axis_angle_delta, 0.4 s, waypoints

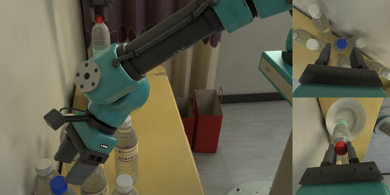R 748 -296 344, 0 -1 -100, -100 -6 0, 31. L 808 315 256, 59 26 -76, 40 -92 0, 55. Camera 713 745 699, -10 -82 -56, -99 12 0

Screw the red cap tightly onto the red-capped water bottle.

right position: 0.2 -0.3 -2.0; gripper: 0.0
left position: 1.1 0.4 -1.2; rotation: -0.60 -0.52 -0.60 0.4; gripper: 4.5
